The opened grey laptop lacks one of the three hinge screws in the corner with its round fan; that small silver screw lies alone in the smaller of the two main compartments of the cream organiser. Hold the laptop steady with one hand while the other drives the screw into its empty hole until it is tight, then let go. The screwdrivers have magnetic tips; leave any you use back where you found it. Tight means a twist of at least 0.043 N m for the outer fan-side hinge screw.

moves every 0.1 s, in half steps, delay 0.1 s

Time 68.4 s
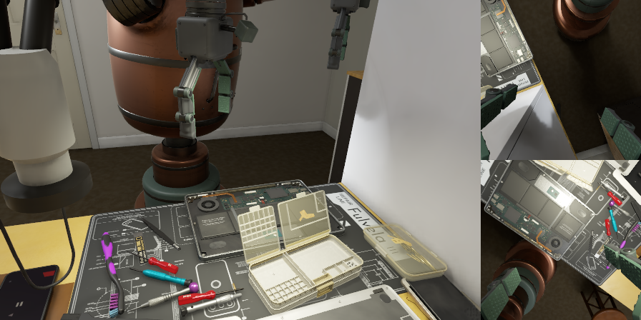C527 R483551385500600500464500407138e405449369 L557532447500600500536500593138e574478534

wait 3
Re502502494 Le499498502
hold
Re504502485 Le499492502
Re504502482 L499502502e498490503
Re505504478 Le496486502
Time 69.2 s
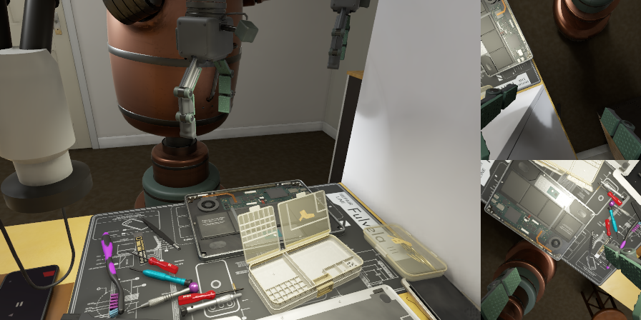C527 R483551385500600500464500407138e406449368 L557532447500600500536500593138e574477535

R499502502e504506475 Le495486503
Re504506475 Le495484503
Re506508474 Le495482503
Re506508474 Le495480503
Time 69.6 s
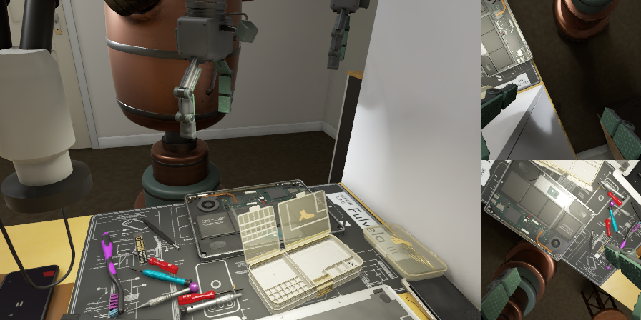C527 R483551385500600500464500407138e406450364 L557532447500600500536500593138e573475535

Re504510473 Le495478503
Re506510474 Le493476502
Re506510474 Le492474504
Re506508477 L500502500e492474504
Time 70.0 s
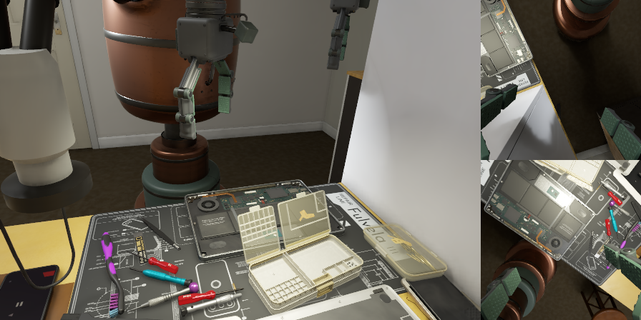C527 R483551385500600500464500407138e407451360 L557532447500600500536500593138e572472535

Re505508478 Le493474502
Re505506481 Le493474502
Re505504484 Le493474502
Re506502487 Le493474502
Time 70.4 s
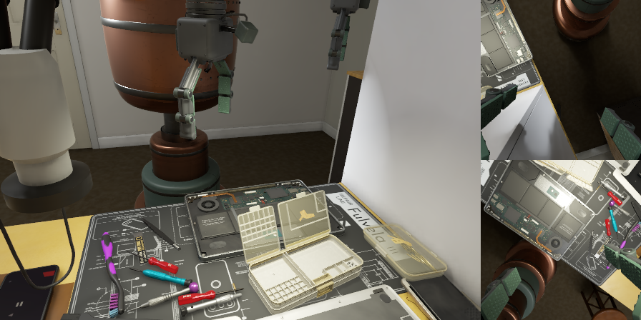C527 R483551385500600500464500407138e408452357 L557532447500600500536500593138e571468536

Re506500487 Le493476502
Re506498489 Le493474502
Re506496489 Le493474502
Re506494492 Le493472502
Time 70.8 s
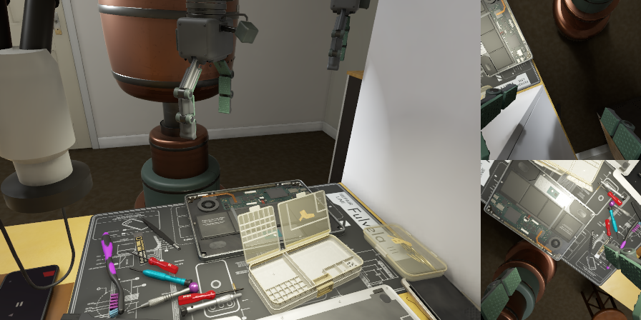C527 R483551385500600500464500407138e408452355 L557532447500600500536500593138e570464536

Re505494494 Le493476502
Re505494494 Le494476501
Re504492495 L502498501e494478501
Re505492497 Le494478501
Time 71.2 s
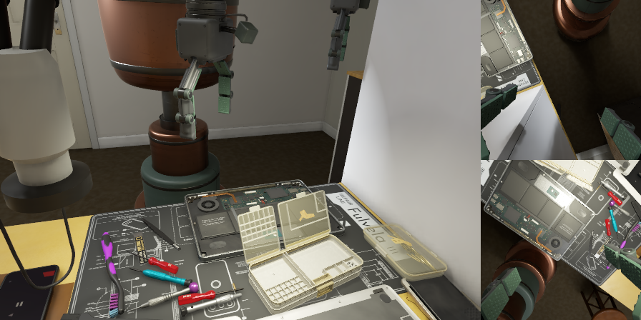C527 R483551385500600500464500407138e409451354 L557532447500600500536500593138e569460536

Re504490498 Le494478501
Re504492498 Le493478499
Re504490498 Le493476499
Re506488499 Le493476499
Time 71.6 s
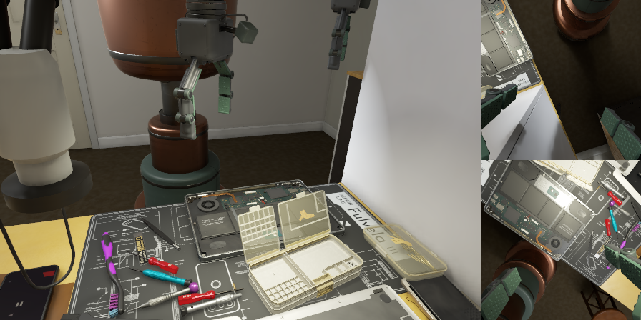C527 R483551385500600500464500407138e410450354 L557532447500600500536500593138e568457536

Re506488499 Le493476499
Re504488501 L499500502e493476499
Re504486501 Le491474498
Re506484502 Le491472498
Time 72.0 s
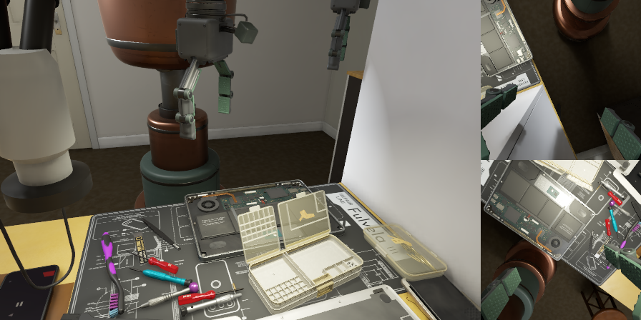C527 R483551385500600500464500407138e410448354 L557532447500600500536500593138e567454535

R499498502e505484504 Le491472498
Re505486504 Le491476498
Re503488502 L500498500e494480498
Re503490502 Le494484498
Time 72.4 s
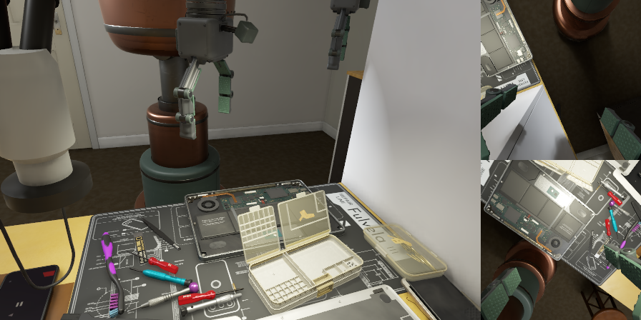C527 R483551385500600500464500407138e411446354 L557532447500600500537500593138e566450535

Re503490502 Le496486499
Re503490502 Le496486499
R500496500
Re502494501 L499498502e497492500
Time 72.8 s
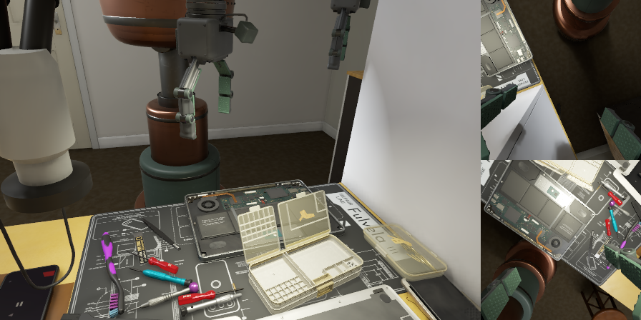C527 R483551385500600500464500407138e412445355 L557532447500600500536500593138e565447534

hold
hold
hold
hold
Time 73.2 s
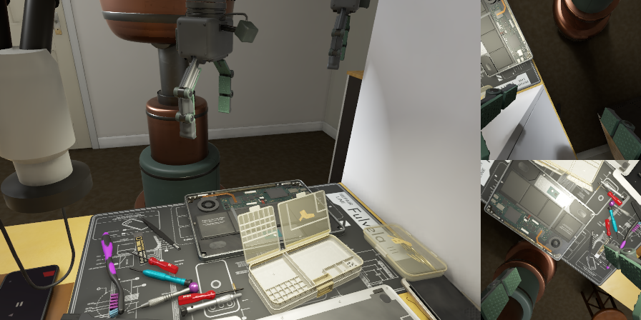C527 R483551385500600500464500407138e412444355 L557532447500600500536500593138e564447535

hold
R499500504501502498500
R499502517504508498500
R499506537512516497500e497500500
R500508561522528495500e496502502
R500510584532542492500e490500503
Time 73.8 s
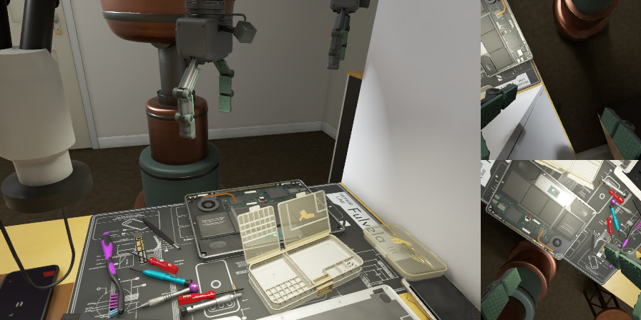C527 R483551388501600503460503409138e412444355 L557532447500600500536500593138e564447535

R502508607540556491500e488500503
R504504623549572493500e482502503
R508496634558586495500e481502505
R513488638564600500500e476500504
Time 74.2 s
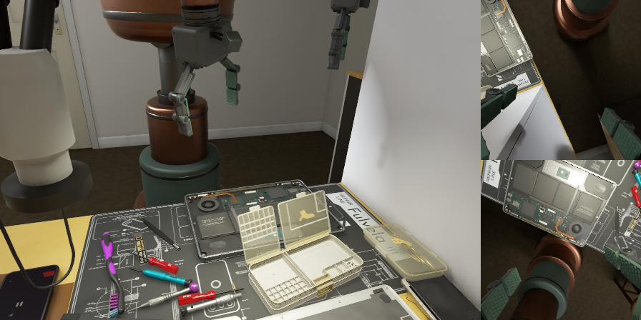C527 R483553401507598519440519422138e410445356 L557532447500600500536500593138e564447535

R519478633570614505500e475500506
R527470621575626511500e472500506
R534466599578636518500e469500506
R538466571580644525500e474500507
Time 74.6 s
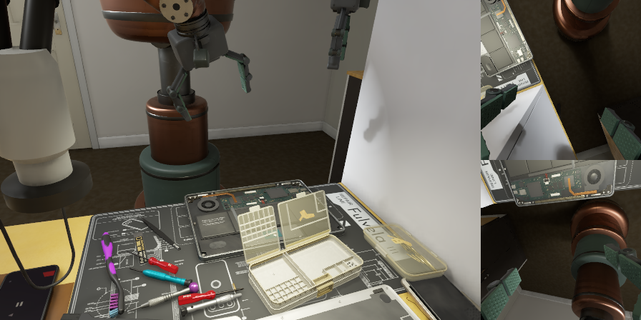C527 R486550423526586544408536484138e406445356 L557532447500600500536500593138e564447535

R539472538580650531500e470502509
R533484503579654535500
R522498472574656539500e466504511
R506514444569654539500e470500509
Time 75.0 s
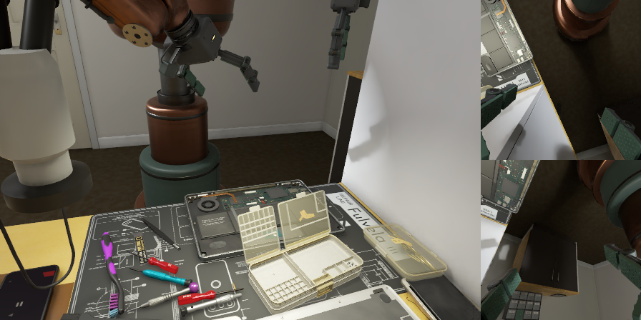C527 R491546430548573549418517555138e403445357 L557532447500600500536500593138e564447535

R489528424561650539500e474498507
R469540411555642536500e474496507
R452546406546632532500e475500508
R438548405538620530500e479496507
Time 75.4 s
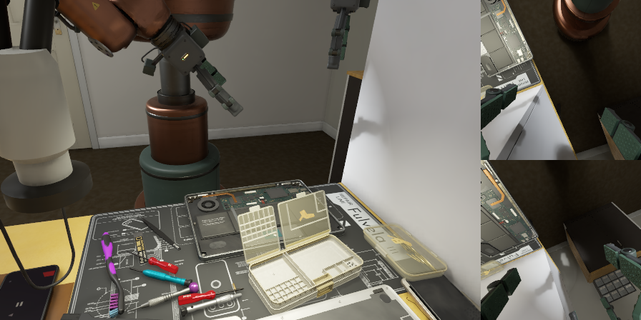C527 R492549420564571529482478596138e399444358 L557532447500600500536500593138e564447535

R430546411528606525500e482498506
R427542421521592522500e483498505
R433536436513574518500e486500504
R446526452509556515500e490500503
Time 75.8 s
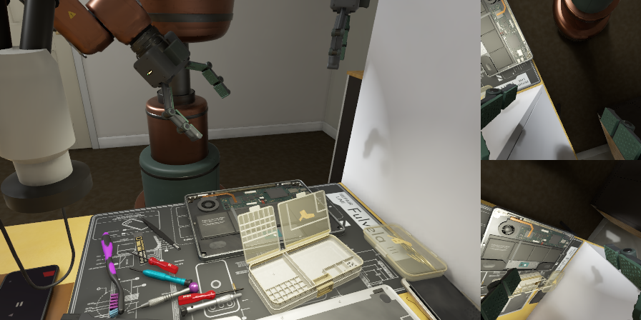C527 R482556407563577504540462583138e396444359 L557532447500600500536500593138e564447535

R461518469505536509500e496500502
R478510483
hold
R498500496499504502500
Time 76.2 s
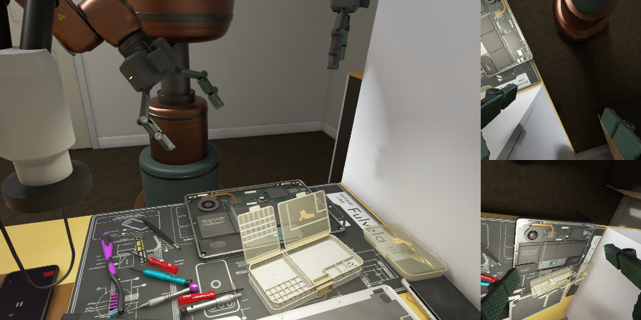C527 R475559401558581493562462569138e395444360 L557532447500600500536500593138e564447535

hold
hold
hold
hold
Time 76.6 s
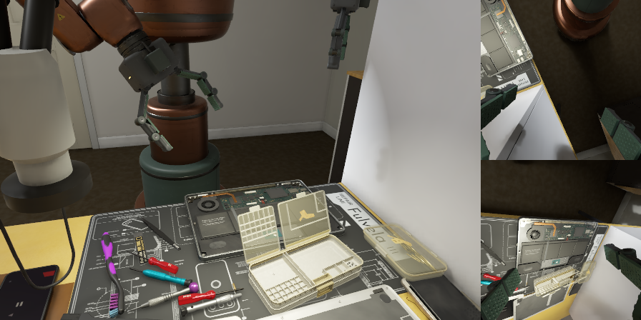C527 R475559400557582492563463568138e395444360 L557532447500600500536500593138e564446535

R504500501501502498500
R515500497504508495500
R535500492506520492500
R558500482510532487500
R580498474517546482500
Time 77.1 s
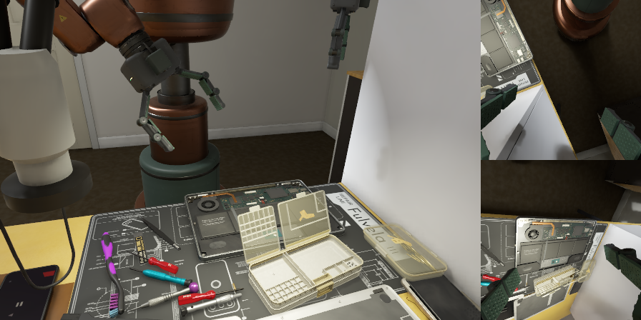C527 R477559400559580490566460564138e396447360 L557532447500600500536500593138e564447535

R599498466523560477500
R612494459530574472500
R621492451535588469500
R624490443540600466500
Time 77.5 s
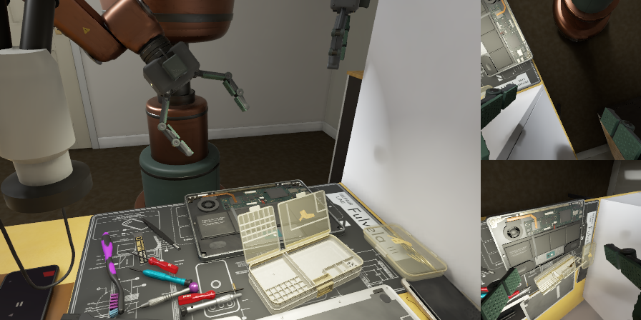C527 R492559394563575481576446536138e398458362 L557532447500600500536500593138e564447535

R621490441548610462500
R612494436555618460500
R598498438561626459500
R580504441566634458500
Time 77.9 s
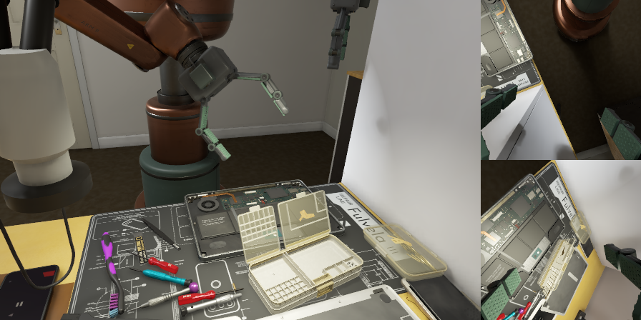C527 R508558386562571466571431487138e401471367 L557532447500600500536500593138e564446535

R560514450572638460500
R540526463574642465500e548626594
R522538479576642469500e552616598
R506546499575640473500e554606602
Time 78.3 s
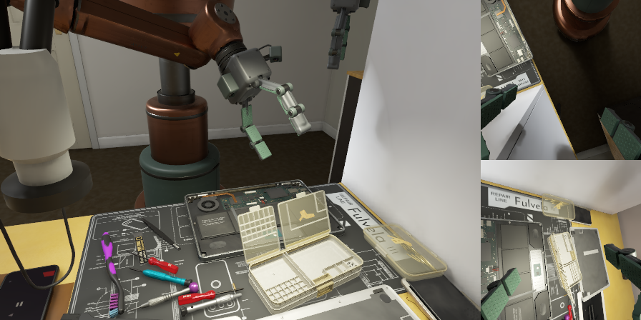C527 R520560377545575452517440421138e409495382 L557532447500600500536500593138e564447535

R491554521575636480500e553596606
R480556541572630486500e551586607
R474558558569620494500e549576605
R473554573564610500500e547564599
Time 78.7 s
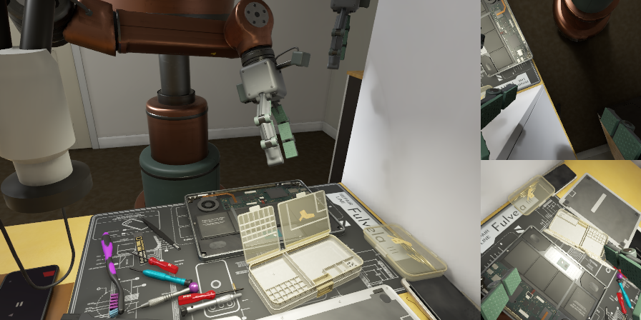C527 R519568380523589461451476416138e417508398 L557532447500600500536500593138e564447535

R474548581560598505500e545552592
R475540583553586507500e539542582
R478532579547574509500e534534573
R481524572538560510500e528526561
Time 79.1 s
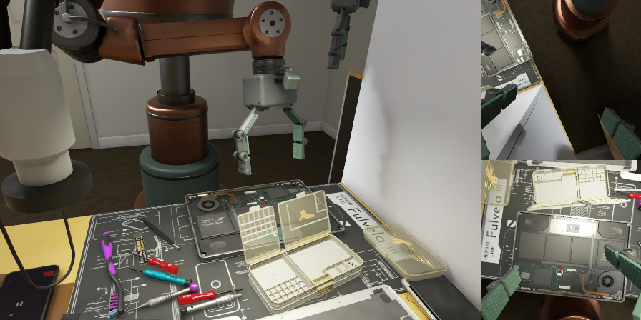C527 R515575391507598483415497448138e423515411 L557532447500600500536500593138e564447535

R487518558531544509500
R490510541522530507500
R494506523
R497502513506508502500
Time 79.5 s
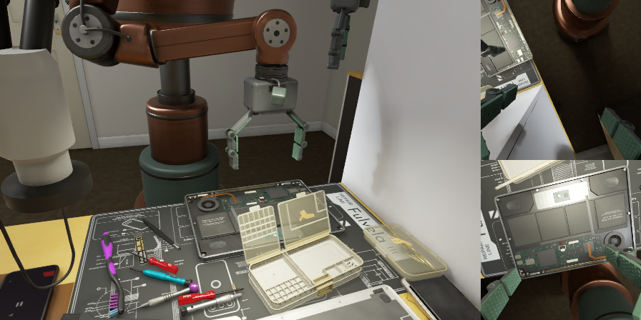C527 R513578399501600497405500468138e425518416 L557532447500600500536500593138e564447535

hold
hold
R500500500
hold
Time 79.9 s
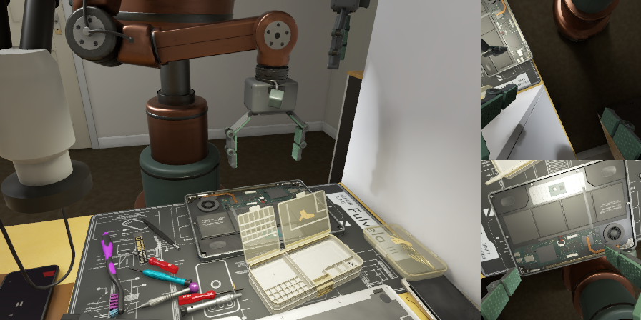C527 R513578401500600500404500471138e426518417 L557532447500600500536500593138e564447535

R500500500500500500460
R500500500500500500460
R500504500500500500460
R500508500500500500460
R500516500500500500460
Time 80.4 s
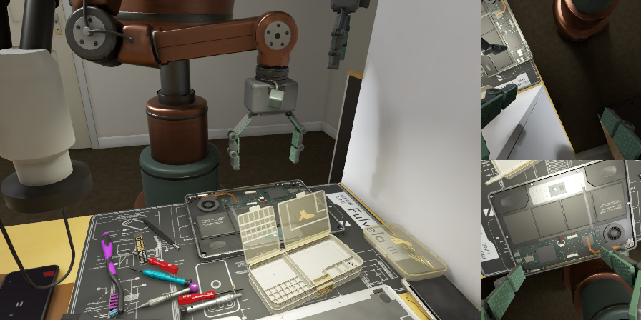C527 R513578401500600500404500471123e426518417 L557532447500600500536500593138e564447535

R500522500500500500460
R497530500500500500460
R497536500500500500460
R500542500500500500460
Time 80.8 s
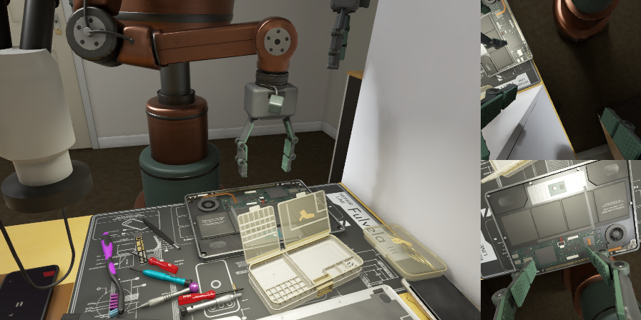C527 R513582401500600500404500471082e426518418 L557532447500600500536500593138e564447535

R500542500500500500460
R502542501500500500460
R500536500500500500461
R499532502
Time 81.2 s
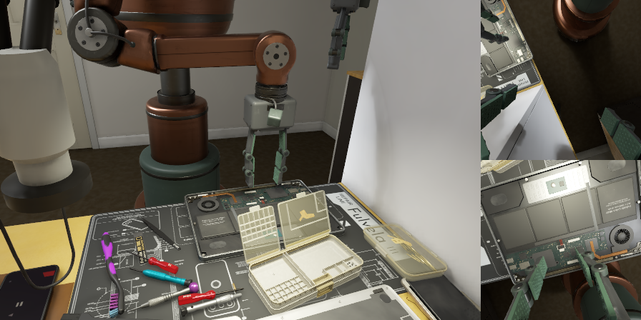C527 R513588400499600500404500472046e426519419 L557532447500600500536500593138e564447535

R499524502
R499516502
R500510500
R500504500
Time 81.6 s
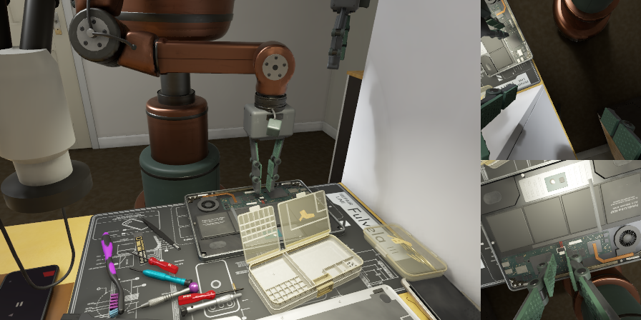C527 R513592401499600500404500471020e426519419 L557532447500600500536500593138e564447535

hold
hold
R500500500498500499496
R500504500
R498508499
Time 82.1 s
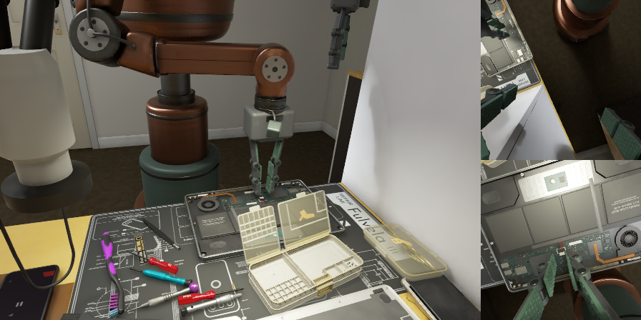C527 R513592400500600500404500471020e426519419 L557532447500600500536500593138e564447535

R496512499
R496514499
R496514499
R498512499
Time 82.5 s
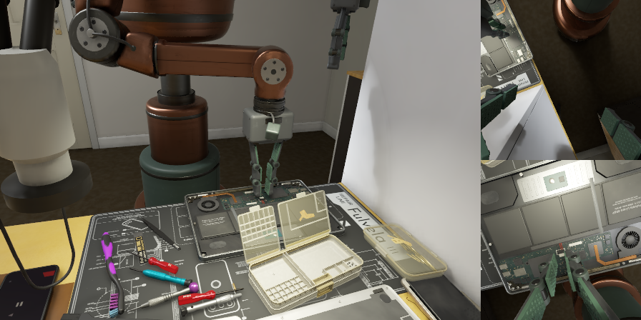C527 R512594400500600500404500471016e426519419 L557532447500600500536500593138e564447535

R498510499
R500508500
R500508500
R500508500
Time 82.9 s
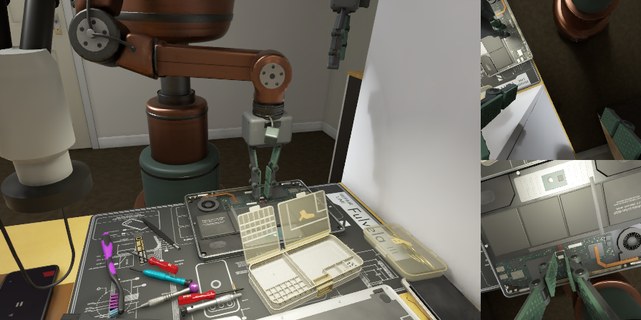C527 R512596400500600500404500471016e426519420 L557532447500600500536500593138e564447535

R500508500
R500508500
R500508500
R500510500
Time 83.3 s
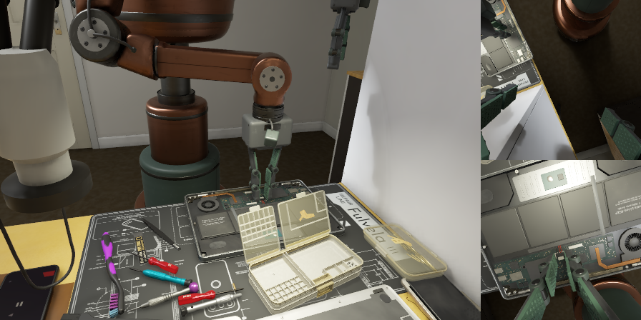C527 R512597400500600500404500471016e426519420 L557532447500600500536500593138e564447535

R500500500
hold
hold
hold
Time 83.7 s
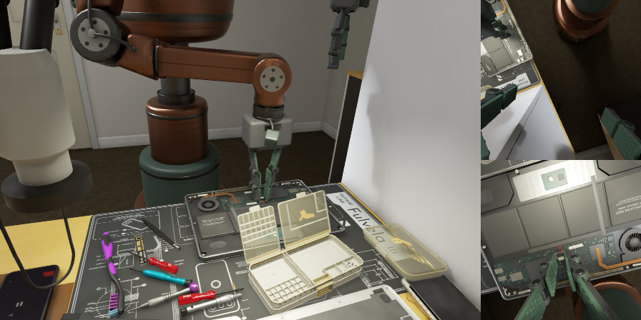C527 R512597400500600499404500471016e427519420 L557532447500600500536500593138e564447535

hold
hold
R499500502500500500493
hold
R499498502
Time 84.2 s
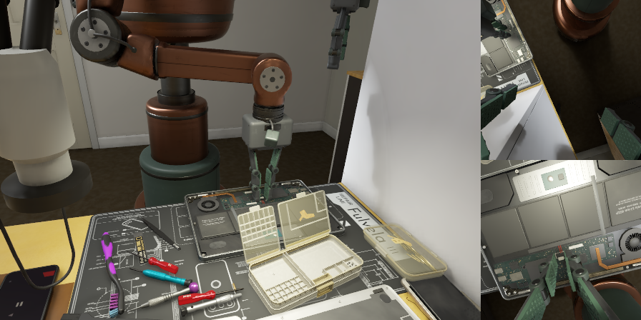C527 R512597400500600500404500471014e426519420 L557532447500600500536500593138e564447535

hold
hold
hold
hold
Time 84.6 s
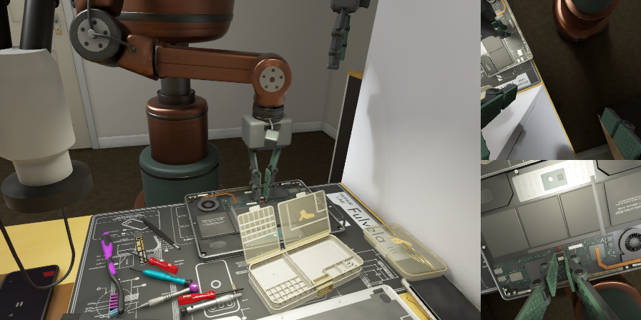C527 R512597400500600500404500471014e426519420 L557532447500600500536500593138e564447535

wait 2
R500496500
R500494500
R500492500
R500488500
R501484498
R502480497
R502480494
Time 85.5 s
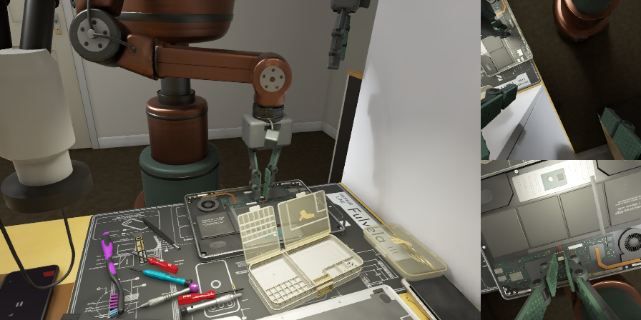C527 R512596400500600500404500471014e426519419 L557532447500600500536500593138e564447535

R502484494
R502486494
R502488494
hold
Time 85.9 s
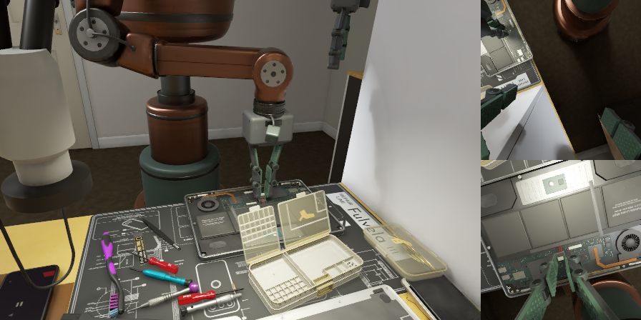C527 R512594399500600500404500471014e426519419 L557532447500600500536500593138e564447535

hold
hold
hold
hold
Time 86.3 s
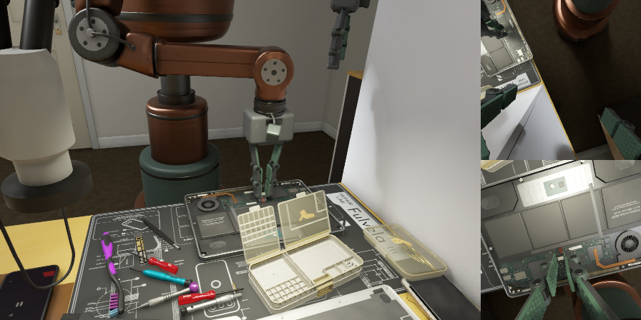C527 R512594398500600500404500471014e427519419 L557532447500600500536500593138e564447535

R500500500
hold
hold
hold
R500500500500500500510
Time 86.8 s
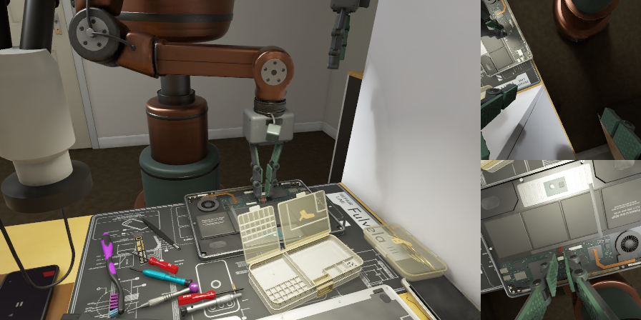C527 R512594398500600500404500471014e427518419 L557532447500600500536500593138e564447535

R500500500500500500505
hold
R499500502
hold
